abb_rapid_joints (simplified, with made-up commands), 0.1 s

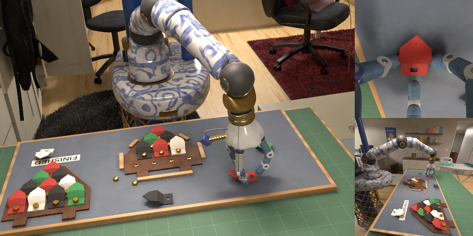R joints -3 59 28 58 -21 66 -123, 646 190 34, -1 10 -100, -86 51 6, 41, tips 0 -29 146, 26 17 146, -22 13 144. Torso joints 528. Base. Camera 1541 -43 707, -87 7 -49, 12 99 -8
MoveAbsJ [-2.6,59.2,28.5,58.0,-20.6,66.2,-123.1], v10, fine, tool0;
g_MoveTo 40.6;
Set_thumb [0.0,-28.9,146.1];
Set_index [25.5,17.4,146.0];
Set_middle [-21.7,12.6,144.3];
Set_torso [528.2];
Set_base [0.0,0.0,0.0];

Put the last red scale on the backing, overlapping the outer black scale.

g_MoveTo 15.7;
Set_thumb [0.0,-17.9,143.1];
Set_index [14.5,7.4,142.0];
Set_middle [-13.7,8.6,142.3];
Set_base [-0.1,0.0,0.0];
